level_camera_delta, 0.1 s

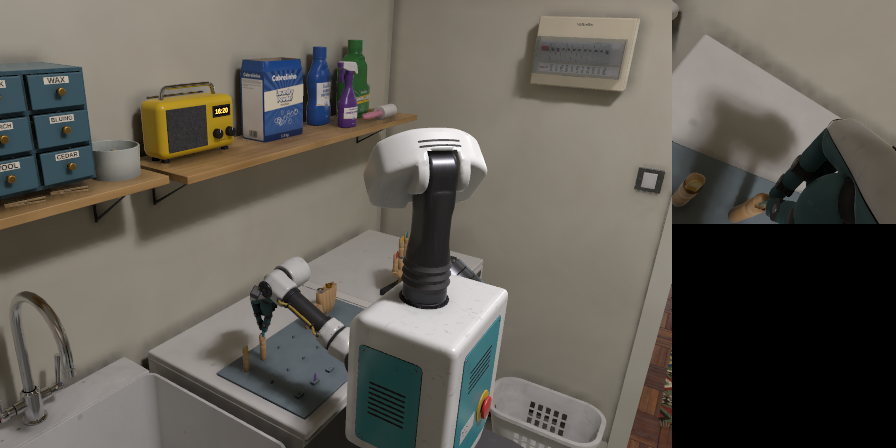R -177 796 1304, -1 100 1, -70 -2 71, 0, tips 15 39 125, 17 50 125, 7 45 63, -10 42 56, -22 41 51. Base. Camera 1761, 1 35 94, 100 -3 0

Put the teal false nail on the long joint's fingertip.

R499508500500500500500t501511496i501492497m500499501r500500500l501500500 B500500500
